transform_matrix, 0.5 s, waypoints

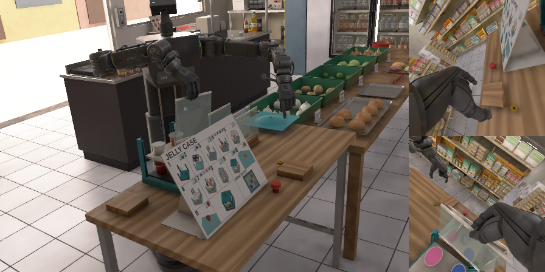R 622 -109 363, -12 16 -98, 82 58 -1, 0, tips 13 32 105, 18 45 106, 3 44 105, -10 41 103, -24 41 92. L 654 258 228, 0 0 -100, -91 42 0, 43, tips 13 -1 104, 13 -77 105, 5 -36 62, -9 -34 56, -18 -33 50. Base. Camera 1938 -617 763, -86 35 -37, 40 91 -8
right matrix: -0.562 0.818 -0.124 0.622 0.802 0.576 0.162 -0.109 0.204 -0.009 -0.979 0.363; gripper: 0.000; thumb: 0.013 0.032 0.105; index: 0.018 0.045 0.106; middle: 0.003 0.044 0.105; ring: -0.010 0.041 0.103; little: -0.024 0.041 0.092
left matrix: -0.421 -0.907 -0.003 0.654 -0.907 0.421 0.002 0.258 0.000 0.004 -1.000 0.228; gripper: 0.043; thumb: 0.013 -0.001 0.104; index: 0.013 -0.077 0.105; middle: 0.005 -0.036 0.062; ring: -0.009 -0.034 0.056; little: -0.018 -0.033 0.050
base: 0.000 0.000 0.000

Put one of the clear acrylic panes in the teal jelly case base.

right matrix: -0.474 0.874 -0.109 0.611 0.857 0.486 0.174 -0.116 0.205 -0.011 -0.979 0.363; thumb: 0.012 0.041 0.102; index: 0.017 0.039 0.103; middle: 0.003 0.042 0.104; ring: -0.010 0.038 0.101; little: -0.023 0.042 0.092
left matrix: -0.421 -0.907 -0.003 0.654 -0.907 0.421 0.001 0.258 0.000 0.003 -1.000 0.228; ring: -0.009 -0.033 0.056; little: -0.018 -0.033 0.049
